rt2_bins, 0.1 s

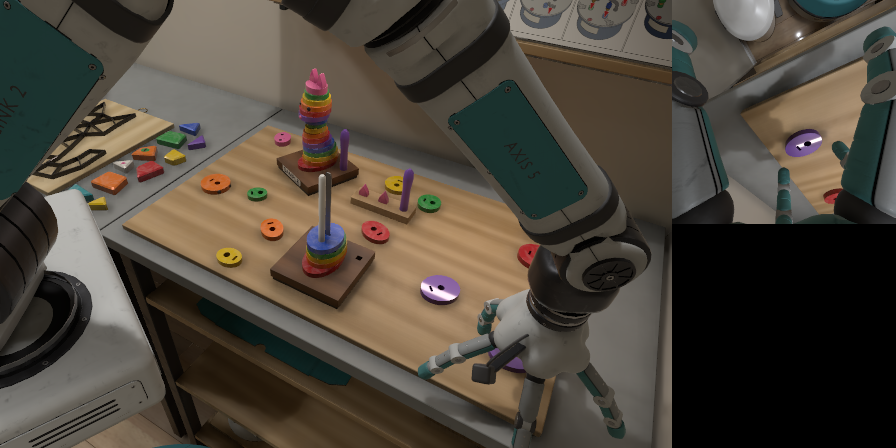R 539 -274 46, 7 5 -100, 79 60 8, 158, tips 0 -118 127, 109 -36 131, 44 61 146, -45 61 147, -109 -36 131. Base. Camera 157 -409 570, 44 62 -65, 83 -56 3

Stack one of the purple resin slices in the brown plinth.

0 128 128 123 128 128 129 0 128 128 128 128 128 128 128 128 128 128 128 128 128 128 128 128 128 128
